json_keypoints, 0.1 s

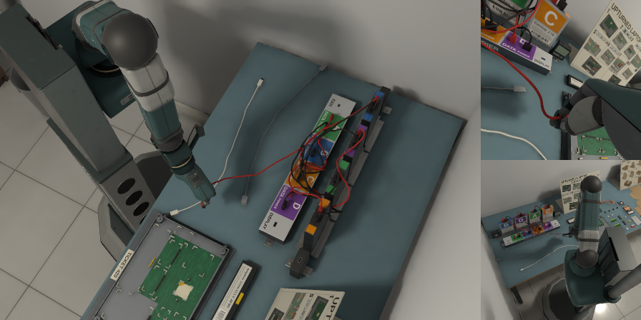R 31 -353 89, 0 10 -99, -11 -99 -10, 0, tips 9 46 123, 20 41 122, 6 45 62. Base. Camera -199 -904 1431, 25 38 -89, 75 -66 -7
{"arm": {"points": [30.6, -365.4, 208.9, 31.7, -343.2, 90.5, 29.6, -363.0, 88.5], "thumb": [9.0, 45.6, 123.0], "index": [19.8, 41.2, 122.2], "middle": [6.4, 45.5, 62.3]}, "base": [0.0, 0.0, 0.000]}

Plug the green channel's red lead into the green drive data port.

{"arm": {"points": [28.6, -365.1, 208.8, 28.8, -342.8, 90.5, 26.8, -362.6, 88.4], "thumb": [15.5, 53.2, 120.9], "index": [19.5, 36.9, 120.4], "middle": [6.4, 45.0, 62.6]}}
